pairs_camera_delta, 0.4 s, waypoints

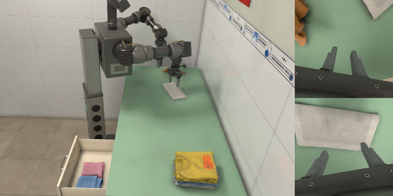R 209 -118 2018, -2 85 53, 61 43 -67, 76. L 106 -279 2216, -2 85 53, -60 41 -69, 32. Base. Camera 1838, 3 -85 -53

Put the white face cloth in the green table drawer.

R: position x=+0 y=-2 z=+3 rotation rx=-0.4 ry=+2.2 rz=+2.0 | L: position x=+0 y=-3 z=+3 rotation rx=+0.1 ry=-1.3 rz=-0.1 | base forward=+0 left=+0 turn_left=+0.0
